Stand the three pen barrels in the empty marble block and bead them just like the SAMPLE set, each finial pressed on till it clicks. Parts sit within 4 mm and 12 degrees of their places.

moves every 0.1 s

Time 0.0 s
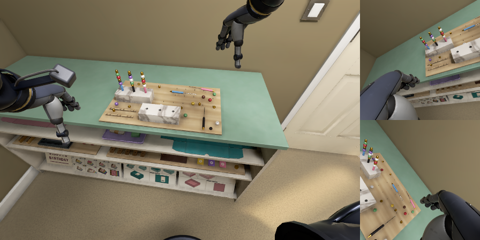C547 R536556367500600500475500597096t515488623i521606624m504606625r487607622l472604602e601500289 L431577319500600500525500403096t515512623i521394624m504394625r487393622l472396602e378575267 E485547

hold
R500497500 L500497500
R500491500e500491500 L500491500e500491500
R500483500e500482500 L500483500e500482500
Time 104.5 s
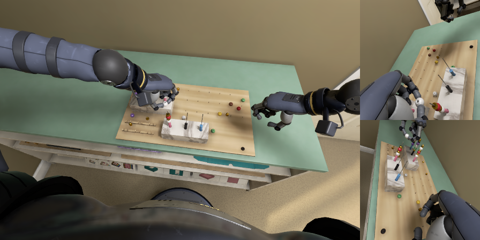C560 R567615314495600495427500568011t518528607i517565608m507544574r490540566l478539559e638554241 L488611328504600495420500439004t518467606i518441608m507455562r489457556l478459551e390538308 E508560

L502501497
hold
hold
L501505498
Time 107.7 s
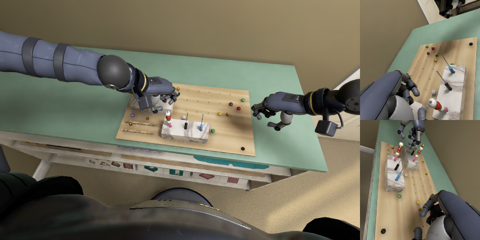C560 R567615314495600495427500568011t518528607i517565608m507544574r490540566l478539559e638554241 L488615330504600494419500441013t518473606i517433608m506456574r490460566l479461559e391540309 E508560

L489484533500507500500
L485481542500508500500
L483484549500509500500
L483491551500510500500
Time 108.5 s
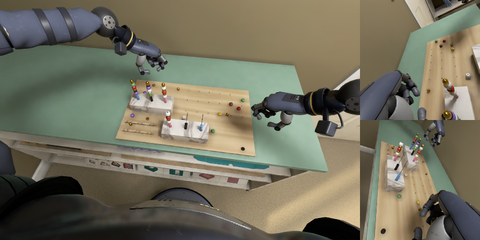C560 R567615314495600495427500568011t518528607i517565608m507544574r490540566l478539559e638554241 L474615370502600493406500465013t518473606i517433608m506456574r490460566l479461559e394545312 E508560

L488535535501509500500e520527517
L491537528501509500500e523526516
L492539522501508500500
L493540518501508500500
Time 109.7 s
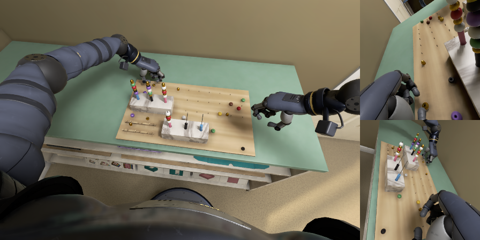C560 R567615314495600495427500568011t518528607i517565608m507544574r490540566l478539559e638554241 L468648388501600493401500487013t518473606i517433608m506456574r490460566l479461559e418572323 E508560

L500505500
L500509500
L500511500e506503501
L500510500t500496501i501505500
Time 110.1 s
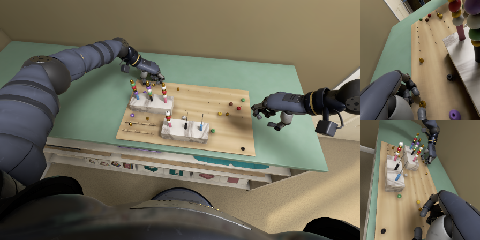C560 R567615314495600495427500568011t518528607i517565608m507544574r490540566l478539559e638554241 L468651388501600493401500487013t518472606i517433608m506456574r490460566l479461559e420574323 E508560

L500509500
L500508500t500496500i501506499
Li500506500
Lt500498500i500505500
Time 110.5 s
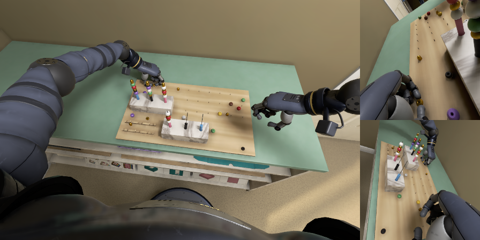C560 R567615314495600495427500568011t518528607i517565608m507544574r490540566l478539559e638554241 L468654388501600493401500487004t518468606i518441608m506456574r490460566l479461559e421575323 E508560

Lt500498500i501505500
L500501500500500501500t500501500i500501500
Lt500499498i500502498m500500499r500500499l500500499
Lt501496497i501504497m500500497r500500497l500500497
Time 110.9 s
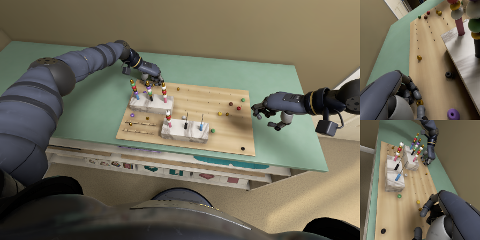C560 R567615314495600495427500568011t518528607i517565608m507544574r490540566l478539559e638554241 L468654388500600493401500487003t517468606i518443607m506456573r490460565l479461559e422575323 E508560

Lt501494497i501505497
Lm500500497r500500497l501499497
L500499499i501506498m500500497r500500497
L500492499m500500497l501499498
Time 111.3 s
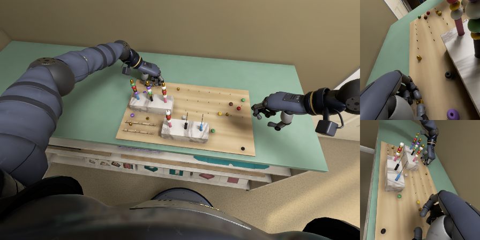C560 R567615314495600495427500568011t518528607i517565608m507544574r490540566l478539559e638554241 L468654388500600493401500487001t518466605i519443608m506456570r490460562l479460556e421575323 E508560

L500485499m500500497r500500497l500500498
L503479495501498500500t500496498m500500497l500500498
L508475488500496500500m500500497r500499497l500500498
L512467480500494500500
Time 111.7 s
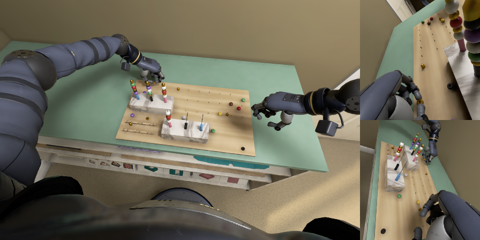C560 R567615314495600495427500568011t518528607i517565608m507544574r490540566l478539559e638554241 L470644384500600493401499483001t518466606i519443608m506456565r490459558l478460553e414569322 E508560

L515460474500492499500m500499497r500499498l500499498e468465491
L517457470500491499500e472462491
Re500498500 L518456469499491500500e477462491
L518456469499491500500i501507496r500499499e482463489
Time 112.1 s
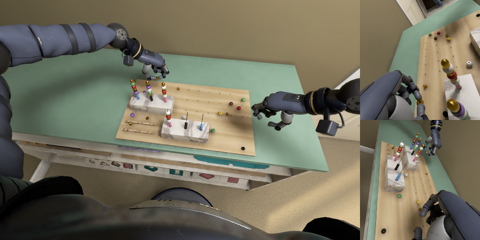C560 R567615314495600495427500568011t518528607i517565608m507544574r490540566l478539559e638554241 L478625372501600494405500470002t518466606i519443608m506455563r490459557l478459551e401554318 E508560

R500499500 L518456470500490499500e487462490
L519461467499491499500e491462490
L522464464499492500500
L525472459499492500500
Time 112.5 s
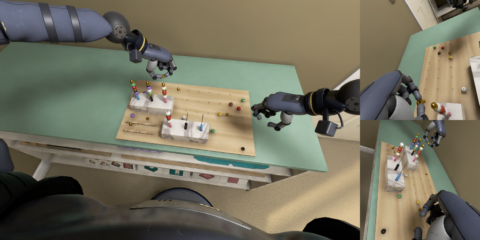C560 R567615314495600495427500568011t518528607i517565608m507544574r490540566l478539559e638553241 L487609357503600495409500458002t518466606i519443608m506455563r490458556l478459551e398537313 E508560

L526483455499492500500e505473496
L527496454499492500500e507492502
L527507454499491500500e510506508
L526513457499490500500e514512513
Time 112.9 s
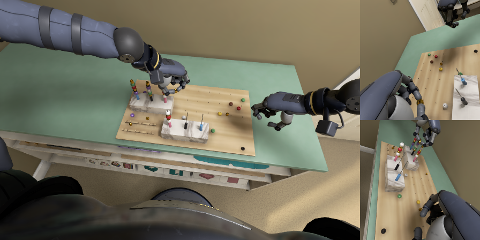C560 R567615314495600495427500568011t518528607i517565608m507544574r490540566l478539559e638553241 L497608339503600494414500449002t518466606i519443608m506455563r490458556l478459551e400531314 E508560

L524513460500491500500e518514515
L519509470500493499500e515512512
L513506480500496499500
L506503490
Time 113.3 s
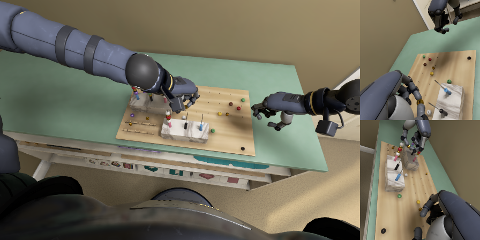C560 R567615314495600495427500568011t518528607i517565608m507544574r490540566l478539559e638553241 L505612325504600495420500440002t518466606i519443608m506455563r490458556l478459551e407536319 E508560

L501501497500499500500
hold
hold
L503504497
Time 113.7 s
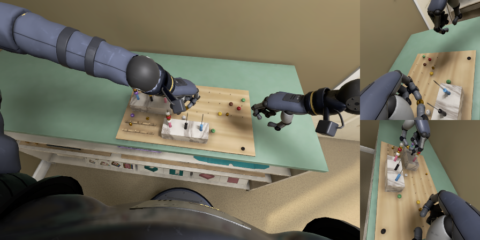C560 R567615314495600495427500568011t518528607i517565608m507544574r490540566l478539559e638553241 L505612325504600495420500439002t518466606i519443608m506455563r490458556l478459551e408537320 E508560

L505508495
L503509496
L500508498
L499507499
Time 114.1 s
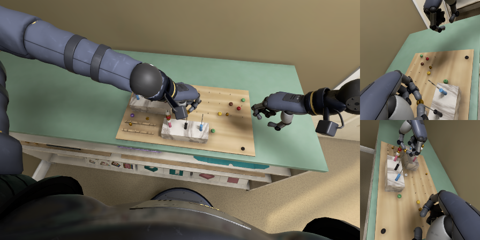C560 R567615314495600495427500568011t518528607i517565608m507544574r490540566l478539559e638553241 L506616323504600495420500440002t518466606i519443608m506455563r490458556l478459551e409540321 E508560

L499508500
L500514500
L500520499
L499524499
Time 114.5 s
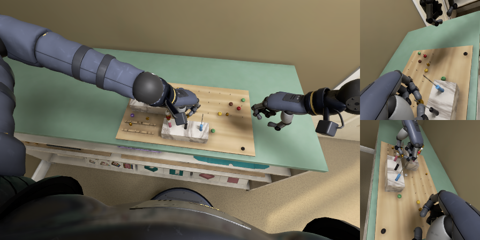C560 R567615314495600495427500568011t518528607i517565608m507544574r490540566l478539559e638553241 L506623323504600495420500439002t518466606i519443608m506455563r490458556l478459551e410545322 E508560

L498525499e501517502
L498523498e502516502
L499519499e501513501
L500511500
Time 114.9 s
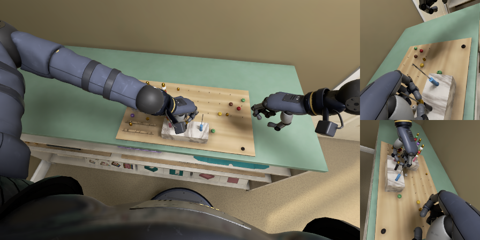C560 R567615314495600495427500568011t518528607i517565608m507544574r490540566l478539559e638553241 L506632323504600495420500439002t518466606i519443608m506455563r490458556l478459551e410552322 E508560

hold
hold
hold
R494506502500502500500t500497500i500503499 Lt500497499i501506497r500499500
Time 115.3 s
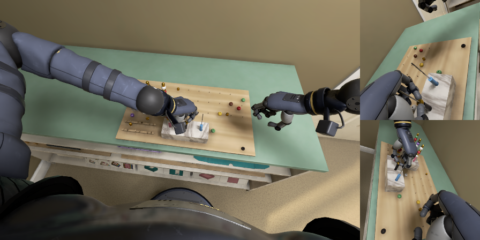C560 R567615314495600495427500568011t518528607i517565608m507544574r490540566l478539559e638553241 L506632323504600495420500439002t518466606i519443608m506455563r490458556l478459551e411552323 E508560

R487513504500505500500 Lt500499500i500502499
R478520506500509500500 Lt500501500i500499500r500501500
R472526508500513500500 Lt500502500i500498500r500501500
R469529510501514500500 L498498501t500504501i500497500
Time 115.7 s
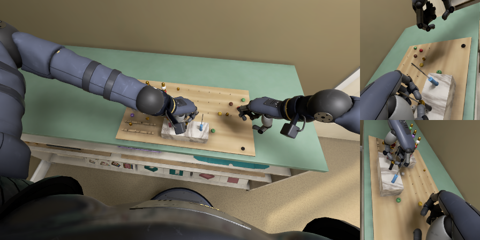C560 R557624317495600495438501579016t518526607i517568607m507544574r490540566l478539559e637556250 L506632323504600495420500439004t518468606i518441608m506455563r490458556l478459551e410552322 E508560

R469530510501514500500 L497494503t500505500i499493500m500500502r500500501l500501501
R468530510501514500500 L496491505t499503500m500501506r500502503l501502503
R468530510501515500500 L495488506m500500506r500501506l501502505
R469530510500515500500 L496483504m500500506
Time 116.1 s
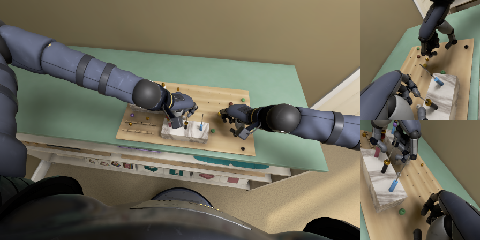C560 R544638321494600497456500590016t518526607i517568607m507544574r490540566l478539559e630567266 L504628325504600495420500439011t517472606i517435608m506456569r490460561l479461555e408549321 E508560

R470529509500514500500 L496476502500501500500m500500505r500500503
R476523507501511500500e478525522 L489468501500502500500m500501504r500500502l500500502
R484515505501507500500e483516515 L479464501500503500500m500500502r500500502
R492507502501504499500 L466469502500504500500m500500502r500500502l500500502
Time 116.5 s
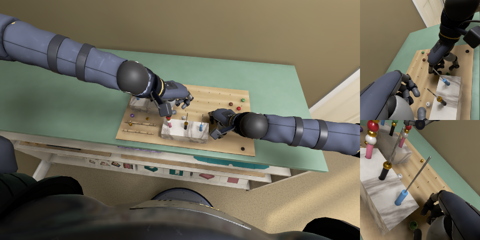C560 R534647324493600498469500595016t518526607i517568607m507544574r490540566l478539559e620579275 L497614326504600495418500442011t517472607i517435608m506456573r490460564l479461558e402538316 E508560

L456477503499504500500m500500501r500500502l500500502
R499500499500500500500 L452483504499504500500e454497458
L452487504500504500500e452514454
L450493504500504501500e458520453
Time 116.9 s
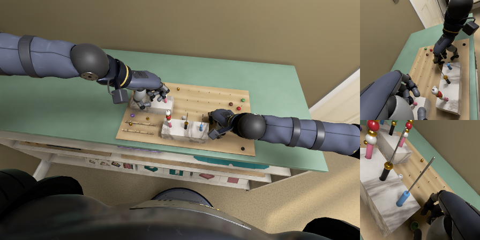C560 R534647324493600498470500595016t518526607i517568607m507544574r490540566l478539559e620580276 L479608327504600495416501446011t517472607i517435608m506456574r490460565l478461559e382537299 E508560

L449499504499504501500e465519453
L450505505499504501500e472522456
L451510505500503500500
L455514504500503501500
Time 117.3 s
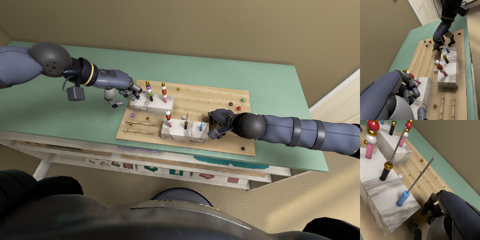C560 R534647324493600498470500595016t518526607i517568607m507544574r490540566l478539559e620580276 L455610329504600494413501451011t517472607i517435608m506456574r490460566l478461559e369546279 E508560

L460516503500503501500
L471513503
L481509502500502501500
L491504501
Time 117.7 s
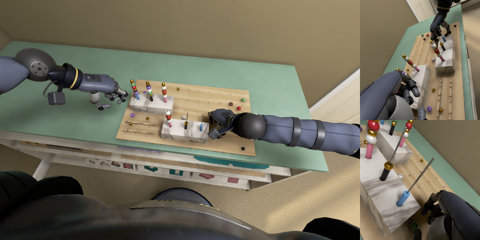C560 R534647324493600498470500595016t518526607i517568607m507544574r490540566l478539559e620580276 L444615330503600494411500454011t517472607i517435608m506456574r490460566l478461559e366551269 E508560

L497501500
L500500500500500500500
hold
R500501500
R501505500
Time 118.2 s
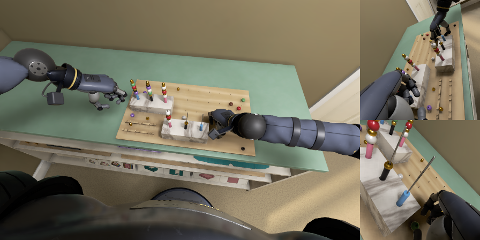C560 R534647324493600498470500595016t518526607i517568607m507544574r490540566l478539559e620580276 L444615330503600494411500454011t517472607i517435608m506456574r490460566l478461559e365551269 E508560

R501509500
R501510500
R500510500t500504500i500496500
R500510500t500505500
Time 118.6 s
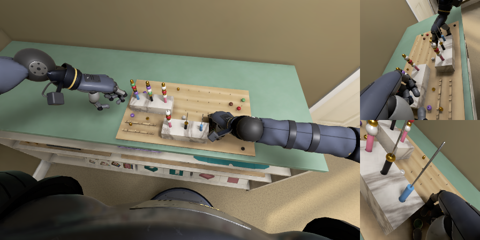C560 R535651325493600498470500595014t518526607i517567607m507544574r490540566l478539559e619582276 L444615330503600494411500454011t517472607i517435608m506456574r490460566l478461559e365551269 E508560

R500508500i501495501
R500504500i501495500
Rt500501500i501495500
Rt500502500i500495500
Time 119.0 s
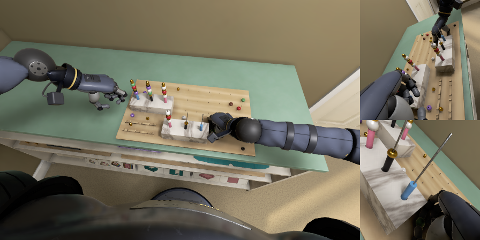C560 R535653325493600498470500595007t518531607i518561608m507544574r490540566l478539559e619583275 L444615330503600494411500454011t517472607i517435608m506456574r490460566l478461559e365551269 E508560

Ri500497500
Rt500501499i500499499
Rt500503497i501497497m500500497r500500498l501501498
R501499500t500505497i501495497r500500497
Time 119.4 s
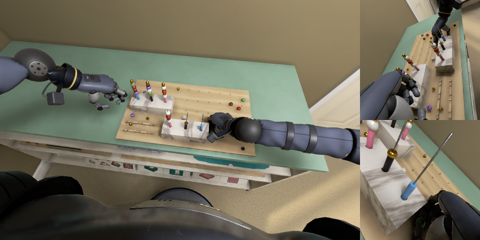C560 R535653325493600498470500595005t518532606i518560607m507544572r490540565l479540558e619583275 L444615330503600494411500454011t517472607i517435608m506456574r490460566l478461559e365551269 E508560

R501493500m500500497r500500497l501500497
R500485500t500505499i501493498m500500497r500500497l500500498
R500477500500498500500i501493497m500500497r500500497l500500498
R500470501500495500500m500500497r500500497l500500498
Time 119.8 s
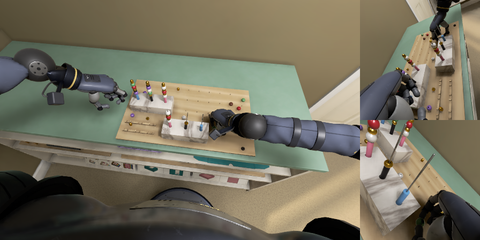C560 R535646325493600498468500595004t518533606i518559608m507544569r490540561l479540555e620580275 L444615330503600494411500454011t517472607i517435608m506456574r490460566l478461559e365551269 E508560

R499461500500493500500m500500497r500500497l500501498e507474504
R497452500500492500500e507467506
R492448500500491500500m500500497r500501497l500501498
R485449500499490500500
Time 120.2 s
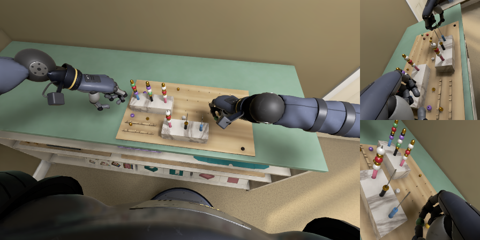C560 R532625325494600497456500590004t518533606i518559608m507544565r490541558l479541553e623568278 L444615330503600494411500454011t517472607i517435608m506456574r490460566l478461559e365551269 E508560

R474455499499490500500
R463462499500490500500m500501498r499501499l500501498
R456477499500490500500e471489534
R455489500500491500500e468494533
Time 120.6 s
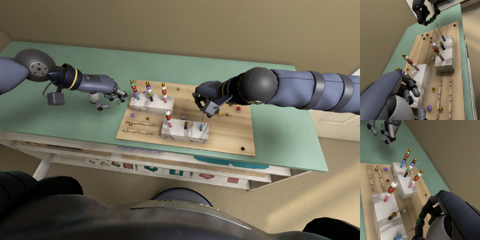C560 R516612324495600496443500582005t518533606i518559608m507545563r490541556l478542551e615561289 L444615330503600494411500454011t517472607i517435608m506456574r490460566l478461559e365551269 E508560

R464497500500493500500i501493496r500502499e472499525
R476499499500496500500
R489500499
hold
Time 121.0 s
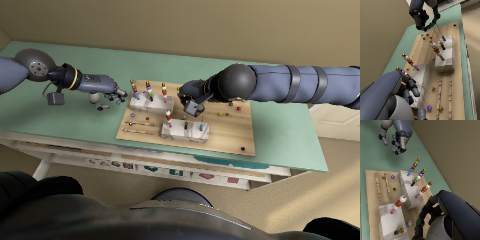C560 R507611324495600496439500579005t518533606i518559608m507545563r490543556l478542551e606560297 L444615330503600494411500454011t517472607i517435608m506456574r490460566l478461559e365551269 E508560

R501500500500500501500
hold
hold
R499505499
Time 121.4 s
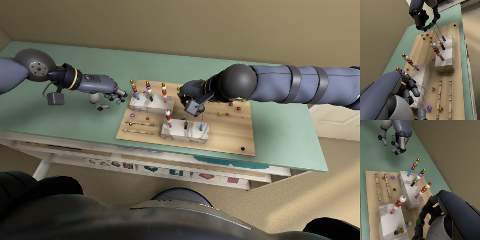C560 R507612324494600496439500579005t518533606i518559608m507545563r490543556l478542551e606561297 L444615330503600494411500454011t517472607i517435608m506456574r490460566l478461559e365551269 E508560

R498509497
R499509498
R500507499
R500506500
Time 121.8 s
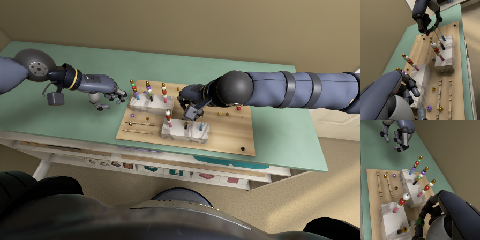C560 R507615323494600496439500579005t518533606i518559608m507545563r490543556l478542551e605563297 L444615330503600494411500454011t517472607i517435608m506456574r490460566l478461559e365551269 E508560

R500507500
R499512499
R499518499
R498522499
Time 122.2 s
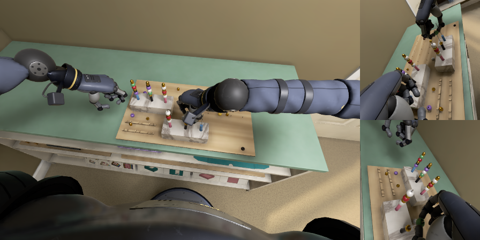C560 R506622323494600496439500579005t518533606i518559608m507545563r490543556l478542551e605567296 L444615330503600494411500454011t517472607i517435608m506456574r490460566l478461559e365551269 E508560

R498524498
R499522498e497510499
R499517499e497506500
R499509500e498504500
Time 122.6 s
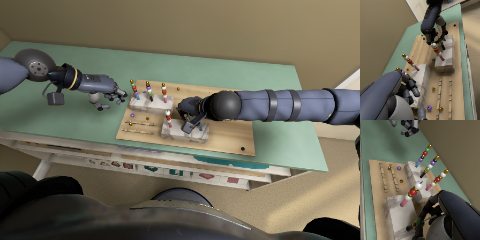C560 R506630323494600496439500579005t518533606i518559608m507545563r490543556l478542551e604571296 L444615330503600494411500454011t517472607i517435608m506456574r490460566l478461559e365551269 E508560

Re500503499
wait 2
Rt500504498i501494497
Rt500501499i500498499
Rt500499500i500501500
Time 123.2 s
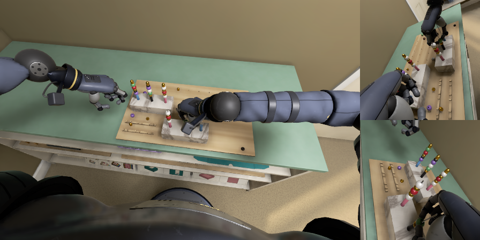C560 R506630323494600496439500579005t518533606i518560608m507545563r490543556l478542551e604572296 L444615330503600494411500454011t517472607i517435608m506456574r490460566l478461559e365551269 E508560

Rt500497501i500502500
Rt500496500i500503500
Rt500495501i500504500
Rt500497499i499505499m500499505r500498504l500498504
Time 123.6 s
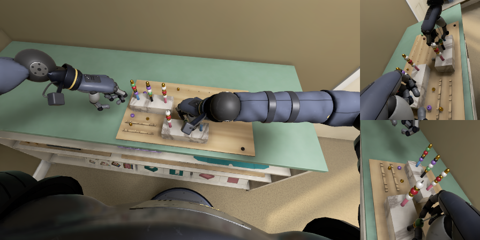C560 R506630323494600496439500579011t518528607i518563608m507545563r490543556l478542551e604572296 L444615330503600494411500454011t517472607i517435608m506456574r490460566l478461559e365551269 E508560

Rm500499506r500499504l500499503
Rm500500506r500498506l501498506
Rm500500506r500500504l501500503
R501499500m500499505r500500503l500500503
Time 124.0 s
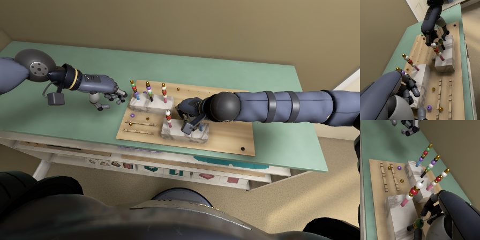C560 R506630323494600496439500579014t518527606i517567607m507544570r490541562l479540556e604572296 L444615330503600494411500454011t517472607i517435608m506456574r490460566l478461559e365551269 E508560

R502497501r500500502l500500502
R503494502m499500502r500500502
R505491504r500500502
R506489505500499500500t500499500i500501500m500500501l500500501
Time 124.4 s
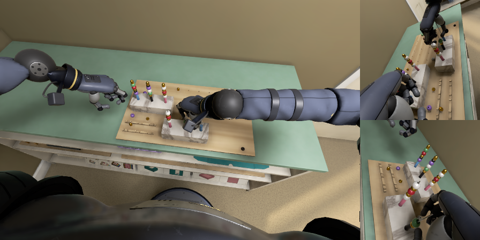C560 R507628324494600496439500579013t518527606i517567607m506543574r490541565l478540558e605571295 L444615330503600494411500454011t517472607i517435608m506456574r490460566l478461559e365551269 E508560

R504485503500496500500r500499501
R502481501500492500500r500499501
R500475503500488500500l501499501
R498473507500484500500
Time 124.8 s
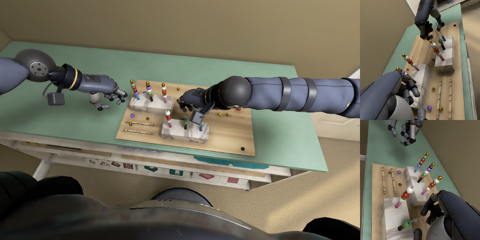C560 R508620325495600495431500572015t518526606i517568607m506543574r490540566l478539559e607564295 L444615330503600494411500454011t517472607i517435608m506456574r490460566l478461559e365551269 E508560

R496479514500483499500
R494489521500482500500t499500500
R492500528500482500500
R492510531500482500500
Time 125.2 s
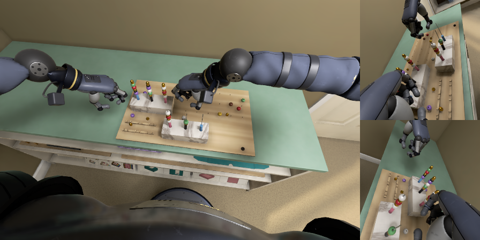C560 R506615333497600494414500551015t517526606i517568607m506543574r490540566l479539560e604558299 L444615330503600494411500454011t517472607i517435608m506456574r490460566l478461559e365551269 E508560

R494518524500482500500
R497523513500482500500
R499528505500482500500
R500532501500482501500e489523502
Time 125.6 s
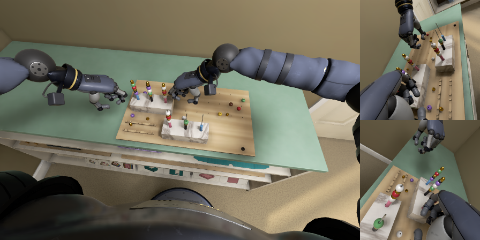C560 R504624340499600493404501526015t517526606i517568607m506543574r490540566l479539560e597565302 L444615330503600494411500454011t517472607i517435608m506456574r490460566l478461559e365551269 E508560

R500536500501482501500e489523501
R500537500501482500500
R500535500500483500500
R500532500500485500500
